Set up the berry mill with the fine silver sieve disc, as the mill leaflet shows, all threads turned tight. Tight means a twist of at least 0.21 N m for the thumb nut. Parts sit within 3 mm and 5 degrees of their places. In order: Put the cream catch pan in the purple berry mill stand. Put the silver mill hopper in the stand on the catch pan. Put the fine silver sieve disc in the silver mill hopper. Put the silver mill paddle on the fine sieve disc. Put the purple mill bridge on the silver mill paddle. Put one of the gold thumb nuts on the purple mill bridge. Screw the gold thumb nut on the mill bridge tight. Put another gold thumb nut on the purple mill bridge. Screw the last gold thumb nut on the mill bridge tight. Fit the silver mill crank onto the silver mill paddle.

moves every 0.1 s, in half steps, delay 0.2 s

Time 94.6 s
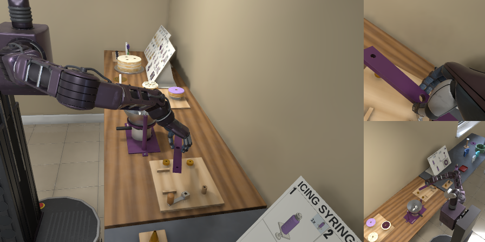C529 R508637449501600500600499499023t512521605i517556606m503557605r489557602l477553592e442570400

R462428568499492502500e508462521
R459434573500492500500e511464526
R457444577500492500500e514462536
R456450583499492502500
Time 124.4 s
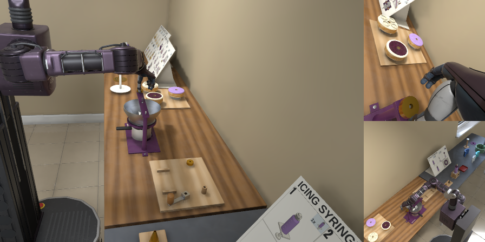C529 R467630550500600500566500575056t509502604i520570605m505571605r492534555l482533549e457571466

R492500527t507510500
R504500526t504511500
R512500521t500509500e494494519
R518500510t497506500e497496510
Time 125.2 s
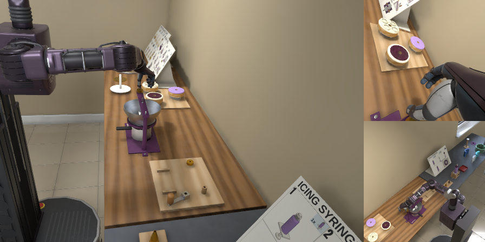C529 R467630557500600500566500575045t518513604i520570605m505571605r492534555l482533549e455572472

R503500476t492493500
R493500475t492491500
R484502476t493487500
R476502482t494483500
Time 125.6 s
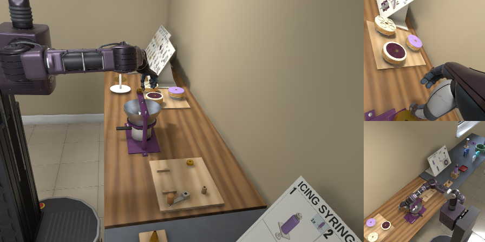C529 R470630554500600500566500575039t515518604i520570605m505571605r492534555l482533549e456572469

R471502491t499480500
R470502503t503480500
R469502511t506479500
R472502516t510477500
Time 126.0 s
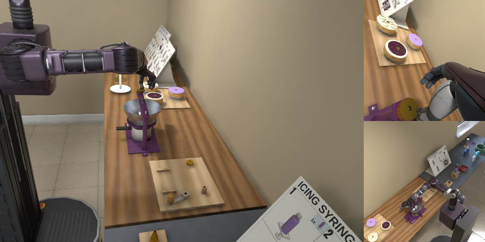C529 R468630551501600500566500575041t505517603i520570605m505571605r492534555l482533549e457571467

R476500522t514477501
R484500524t519478501
R490500524t525480501
R496500520t529484501
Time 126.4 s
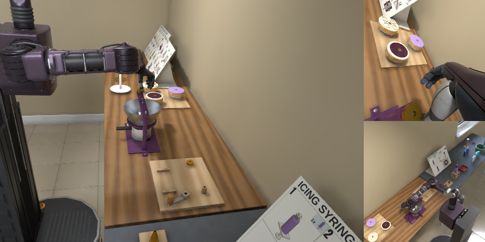C529 R467630553501600500565500576045t495513602i520570605m505571605r492534555l482533549e456571469

R502500513t532490501e496496511
R503500505t531496501e499496502
R501500498t530501501
R497500491t527505500
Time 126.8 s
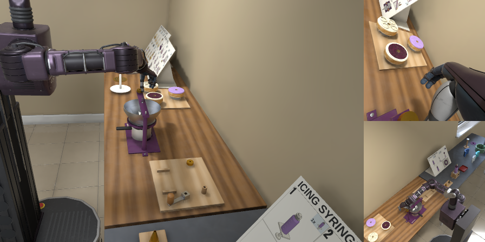C529 R469630555501600500565500576060t496498601i520570605m505571605r492534555l482533549e455572472

R491500487t523507500
R483500488t520506499
R476500490t516504500
R470500495t515502500
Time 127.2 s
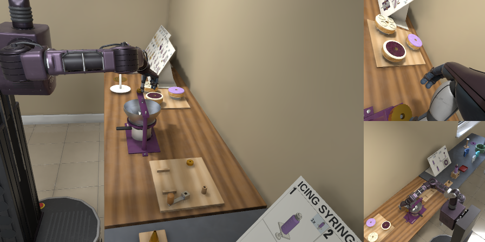C529 R471630552501600500565500576057t511501603i520570605m505571605r492534555l482533549e456571468

R466502502t513499500
R463500512
R462500520t515495500
R468500528t517494500
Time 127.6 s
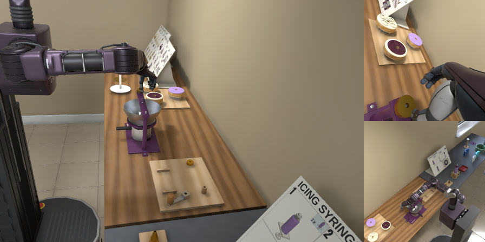C529 R469630550501600500565500576046t510512603i520570605m505571605r492534555l482533549e457571466

R474498532500494500500t519501500
R472500516500468500500t512506500
R467502492500442500500t496508501i500495500m500495500e508494469
R479500473500428500500t490507501
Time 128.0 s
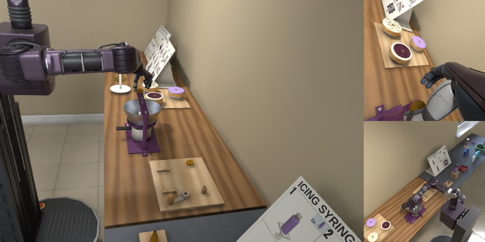C529 R463630553501600500563500577054t522504604i520570605m505571605r492534555l482533549e456571470

R494498471499426502500t489506501i500495500m500495500
R509500478499426502500t494504500
R515502484502432501500t498517497i499492499m500492498r500500499l501500499
R511502491502460501500t499506499i500497500m500496499r500499500l501499500
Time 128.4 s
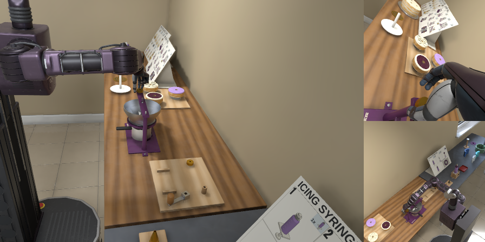C529 R459631550501600499520501598041t515512605i520565605m505566605r492534555l482533549e458571462

R503500497502484501500t499498500i500502500m500501500
Rt498494501r500500501l500500501
Rt498494501
Rt500504500i500496500m500496500
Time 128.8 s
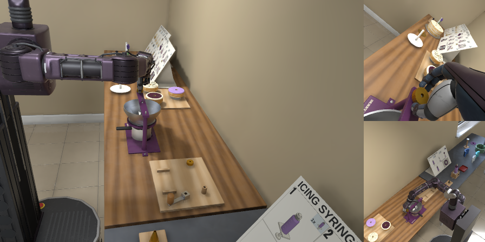C529 R462631547500600500488500599029t514519604i519561605m505561604r492534555l482533549e458577460

R496500499t500506500i500496500
Ri500496500
Rt500505500i500496500m500496500
Rt500500499i500496501m500496501
